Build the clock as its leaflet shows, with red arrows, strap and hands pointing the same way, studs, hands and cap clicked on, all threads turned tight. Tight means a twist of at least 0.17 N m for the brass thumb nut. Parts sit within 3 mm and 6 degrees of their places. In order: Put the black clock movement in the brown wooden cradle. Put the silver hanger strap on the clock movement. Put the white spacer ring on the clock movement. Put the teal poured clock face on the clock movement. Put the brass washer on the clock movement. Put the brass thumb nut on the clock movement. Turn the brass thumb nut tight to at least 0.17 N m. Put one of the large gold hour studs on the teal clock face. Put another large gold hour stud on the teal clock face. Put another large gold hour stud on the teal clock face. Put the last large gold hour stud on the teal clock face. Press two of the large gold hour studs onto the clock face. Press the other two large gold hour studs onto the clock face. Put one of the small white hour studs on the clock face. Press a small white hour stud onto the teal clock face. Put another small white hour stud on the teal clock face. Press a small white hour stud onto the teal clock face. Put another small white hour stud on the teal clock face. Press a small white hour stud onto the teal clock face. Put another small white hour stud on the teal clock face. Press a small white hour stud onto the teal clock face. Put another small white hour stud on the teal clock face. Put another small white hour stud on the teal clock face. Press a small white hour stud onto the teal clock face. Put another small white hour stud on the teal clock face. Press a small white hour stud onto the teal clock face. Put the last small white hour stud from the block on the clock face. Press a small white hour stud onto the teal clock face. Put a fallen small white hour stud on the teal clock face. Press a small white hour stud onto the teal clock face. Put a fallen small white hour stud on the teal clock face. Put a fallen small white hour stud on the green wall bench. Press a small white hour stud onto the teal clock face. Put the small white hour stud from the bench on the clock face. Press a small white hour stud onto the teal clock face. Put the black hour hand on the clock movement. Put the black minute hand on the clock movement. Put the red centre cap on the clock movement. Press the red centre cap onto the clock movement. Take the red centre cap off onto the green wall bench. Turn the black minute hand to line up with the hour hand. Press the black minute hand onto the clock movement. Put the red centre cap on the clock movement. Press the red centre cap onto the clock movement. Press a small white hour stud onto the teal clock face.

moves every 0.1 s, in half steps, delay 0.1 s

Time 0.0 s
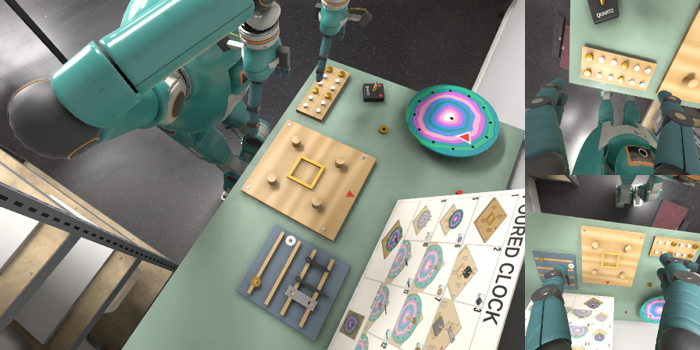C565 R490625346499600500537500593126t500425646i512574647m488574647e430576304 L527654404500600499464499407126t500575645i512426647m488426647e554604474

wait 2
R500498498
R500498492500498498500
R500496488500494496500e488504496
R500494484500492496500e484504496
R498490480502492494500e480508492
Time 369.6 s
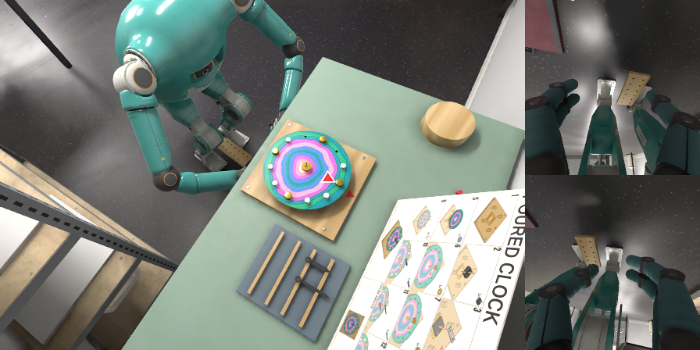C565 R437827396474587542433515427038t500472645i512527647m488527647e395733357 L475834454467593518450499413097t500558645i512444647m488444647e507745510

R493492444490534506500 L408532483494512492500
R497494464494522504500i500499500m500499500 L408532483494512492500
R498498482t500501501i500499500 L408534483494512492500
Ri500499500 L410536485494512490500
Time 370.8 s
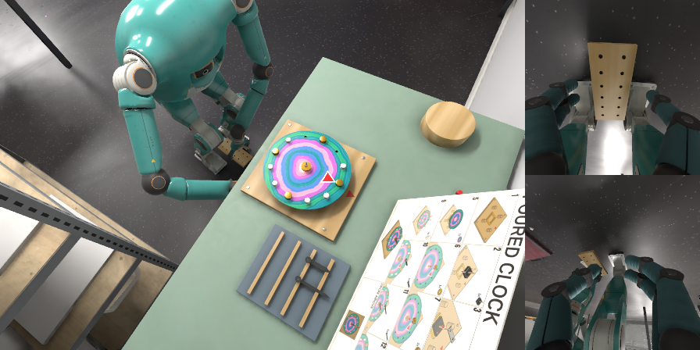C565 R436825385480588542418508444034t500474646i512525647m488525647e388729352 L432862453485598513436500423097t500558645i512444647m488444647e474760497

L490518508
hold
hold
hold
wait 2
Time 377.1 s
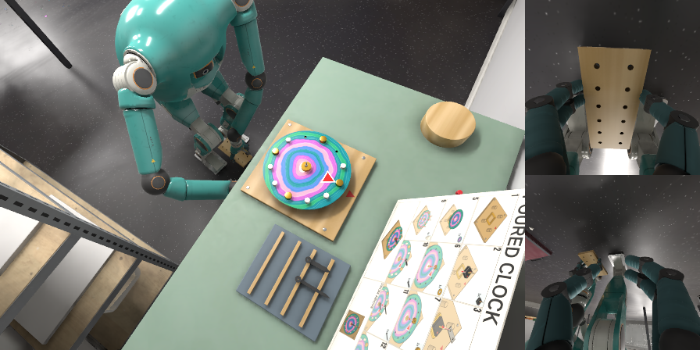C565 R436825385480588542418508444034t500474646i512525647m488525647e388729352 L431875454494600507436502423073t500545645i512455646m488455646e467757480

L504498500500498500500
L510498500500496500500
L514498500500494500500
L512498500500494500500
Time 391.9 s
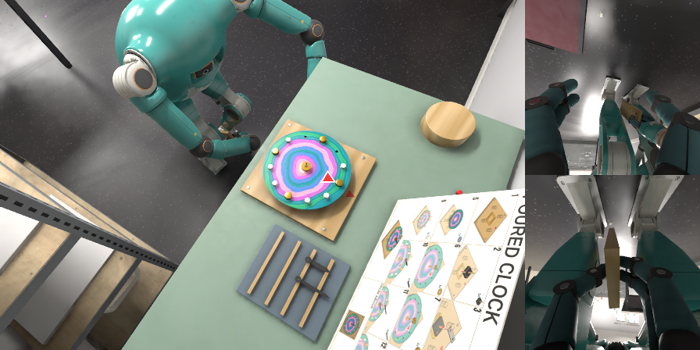C565 R424841462441561553436505423007t500488645i512513646m488512647e415753398 L502824459456588519461500408097t500558645i512444647m488443647e526725506

R488504510
R488504510
R490506510
R492508508
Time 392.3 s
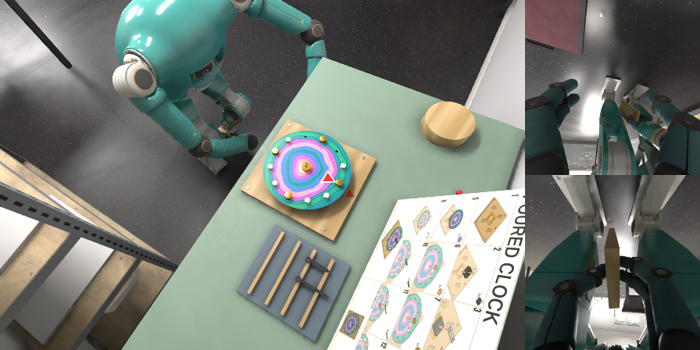C565 R421842464441561553436505423007t500488645i512513646m488512647e413754399 L502824459456588519461500408097t500558645i512444647m488443647e526725506

R494510506
R494510504
R494510502
R494510504
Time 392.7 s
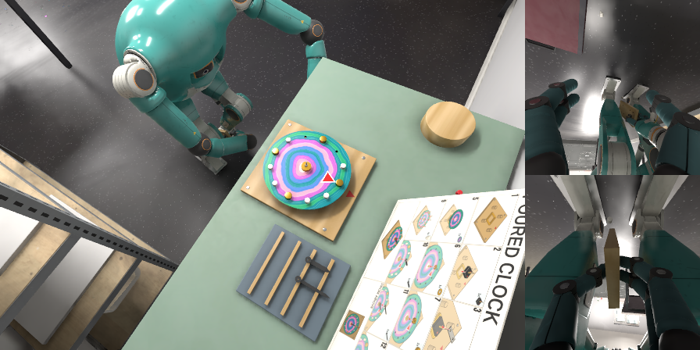C565 R419844466441561553436505423007t500488645i512513646m488512647e413755402 L502824459456588519461500408097t500558645i512444647m488443647e526725506

hold
hold
hold
hold
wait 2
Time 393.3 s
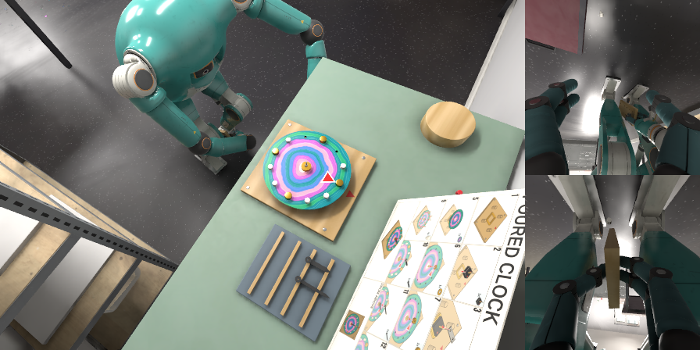C565 R419845466441561553436505423007t500488645i512513646m488512647e412755403 L502824459456588519461500408097t500558645i512444647m488443647e526725506

R506500498502498498500
R510500498504496496500
R512498498504496496500
R512498496502498496500
R512496496498500498500
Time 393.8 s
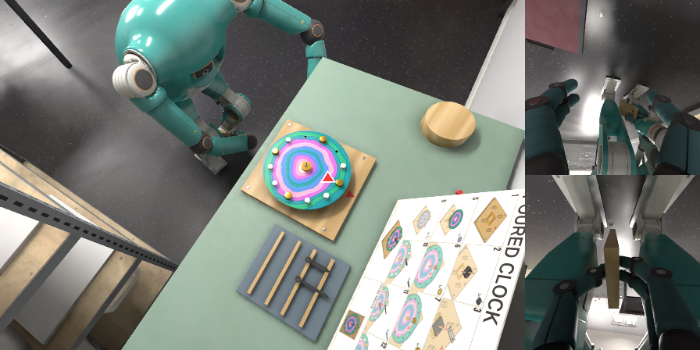C565 R420845466441561553438508422007t500488645i512513646m488512647e414755404 L502824459456588519461500408097t500558645i512444647m488443647e526725506

R514496494496502498500
R514496492496504500500
R514496492494506500500
R516496492494506500500
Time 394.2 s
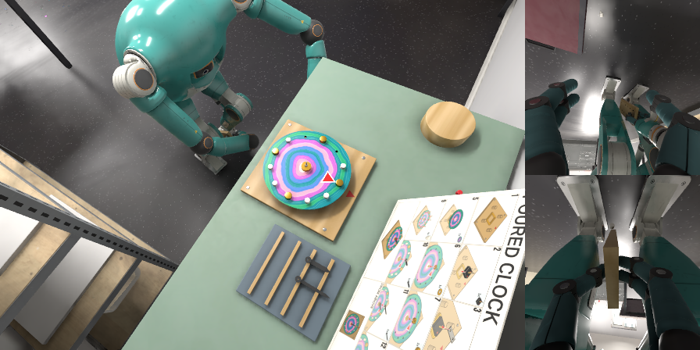C565 R423844464442563551438507422007t500488645i512513646m488512647e415754403 L502824459456588519461500408097t500558645i512444647m488443647e526725506

R516494492494506498500
R514492494492504498500
R514492494492504496500
R516492492492504494500
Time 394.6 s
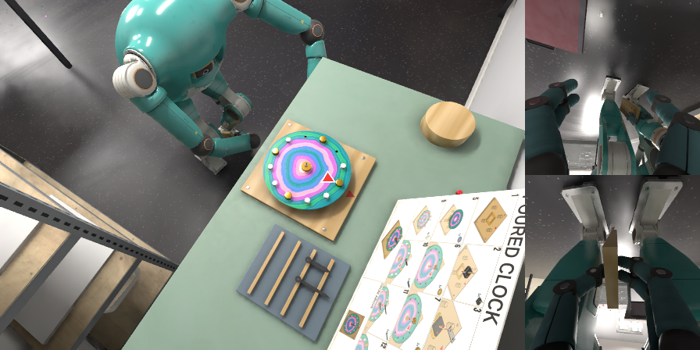C565 R426843463444567549435502424007t500488645i512513646m488512646e416753400 L502824459456588519461500408097t500558645i512444647m488443647e526725506

R514490492492504492500
R512490494492504492500
R512490494492504494500
hold
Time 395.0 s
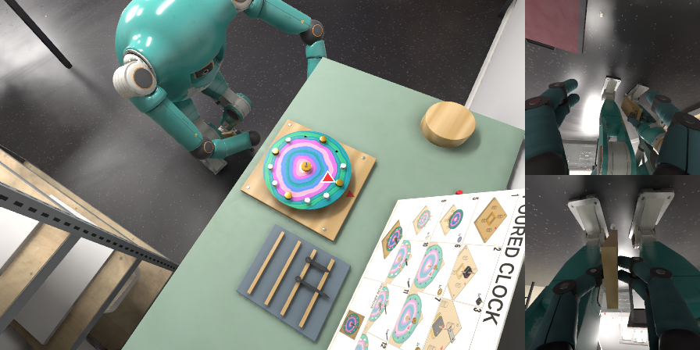C565 R429842461449573546434501425007t500488645i512512646m488512646e416751395 L502824459456588519461500408097t500558645i512444647m488443647e526725506

R502498498498502498500
hold
hold
hold
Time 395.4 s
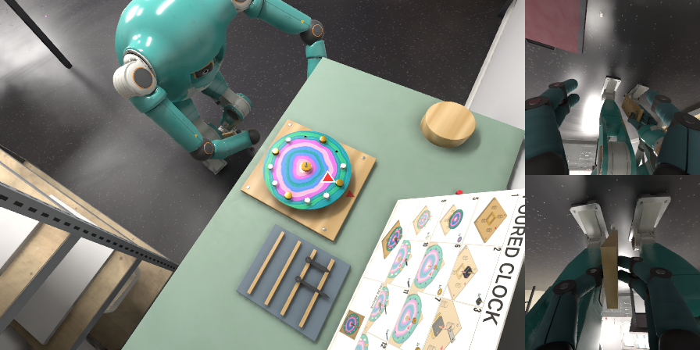C565 R430841460450575544433500425007t500488645i512512646m488512646e417750394 L502824459456588519461500408097t500558645i512444647m488443647e526725506

R502490498
R502478494
R504474490502498498500
R508476486506492494500i500474486
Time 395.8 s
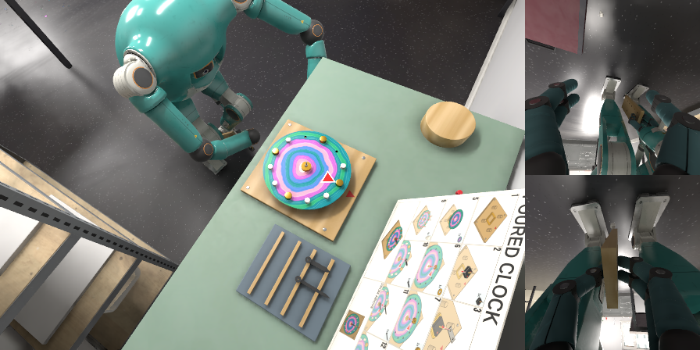C565 R430839460450575544433500426007t500488645i512512646m488512646e417750391 L502824459456588519461500408097t500558645i512444647m488443647e526725506

R516480480510482490500
R522486476514472484500
R526490474518466480500
R522490476518464480500
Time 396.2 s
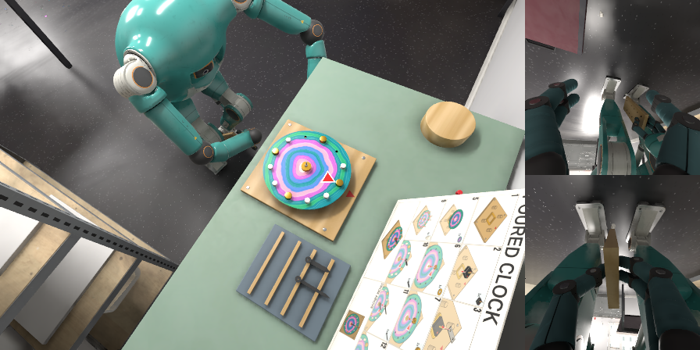C565 R433835456451576543444510418007t500488645i512512646m488512646e419747387 L502824459456588519461500408097t500558645i512444647m488443647e526725506

R514492482520460478500
R506494492524458476500
R498498498526456474500
R492498500524454474500
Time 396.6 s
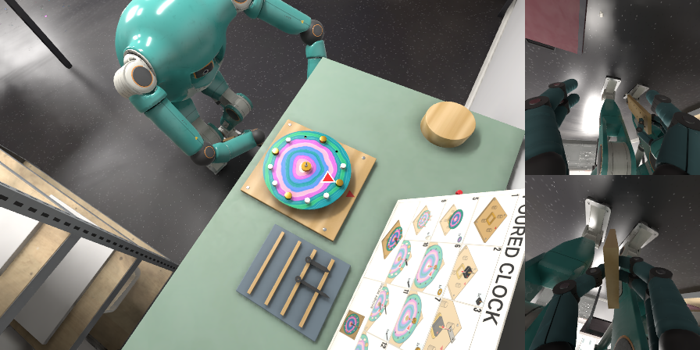C565 R436833452451577540473531409007t500488645i512512646m488512646e420745385 L502824459456588519461500408097t500558645i512444647m488443647e526725506

R490498502524454474500
R492500502526456476500
R490502504524456476500
R488502504524454474500
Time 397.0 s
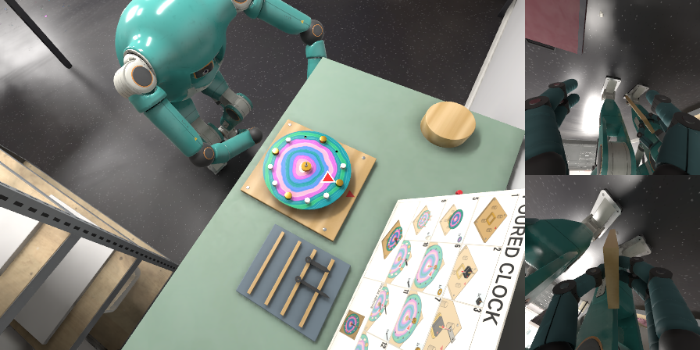C565 R435833452453579539512549414007t500488645i512512646m488512646e420744384 L502824459456588519461500408097t500558645i512444647m488443647e526725506

R486506506524452474500
R484510508522454476500
R482510510520460478500
R484510506518466482500
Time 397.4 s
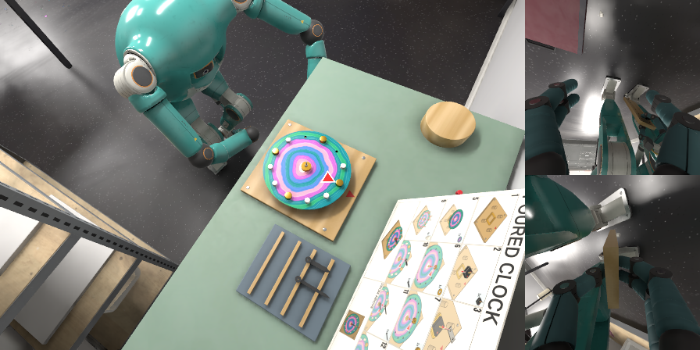C565 R432835453455581537549557434007t500488645i512512646m488512646e419745383 L502824459456588519461500408097t500558645i512444647m488443647e526725506

R492506502510480490500
hold
hold
hold
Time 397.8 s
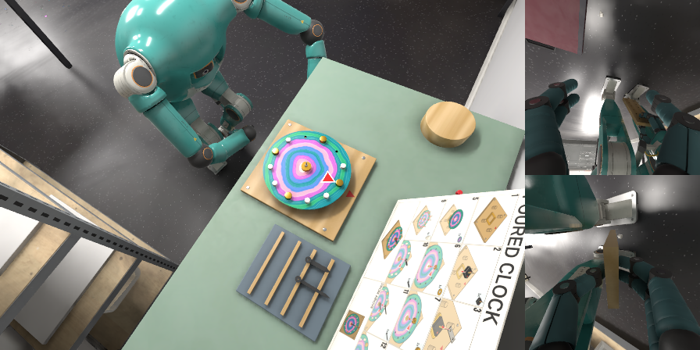C565 R430836454456582536563557448007t500488645i512512646m488512646e418745383 L502824459456588519461500408097t500558645i512444647m488443647e526725506

hold
R494504506
R488510510
R486512510
R490512508
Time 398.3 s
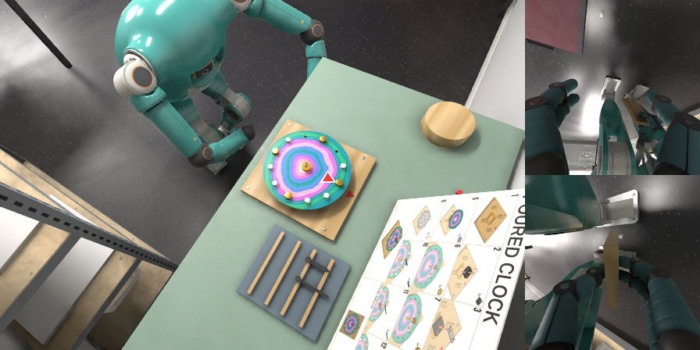C565 R428838455456582536563557448007t500488645i512512646m488512646e418746384 L502824459456588519461500408097t500558645i512444647m488443647e526725506

R492514508
R492514506
R494514502
R496516502
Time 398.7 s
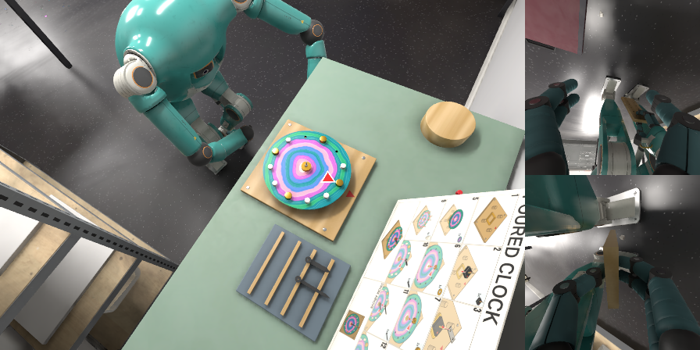C565 R426841457456582536563557447007t500488645i512512646m488512646e417747386 L502824459456588519461500408097t500558645i512444647m488443647e526725506

R500512502498500498500
R506506500496500494500
R514496498492500488500
R520488494486500482500
